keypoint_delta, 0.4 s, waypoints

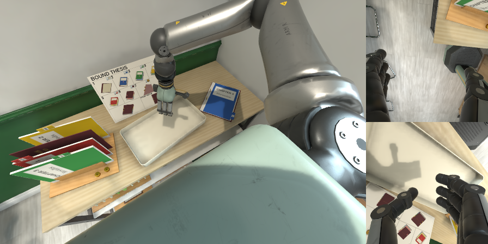R -70 537 407, -3 100 -4, -24 -5 -97, 30, tips 0 -25 145, 23 23 147, 0 23 147, -23 23 147. L -668 421 -88, 0 100 0, 85 0 52, 126, tips 0 76 145, 23 -74 147, 0 -74 147, -23 -74 147. Base. Head -32 58. Camera 1552, 0 85 52, 100 0 0

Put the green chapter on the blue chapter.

R358473425487498502526501510t500499500 L499500500 B500500500 E501500
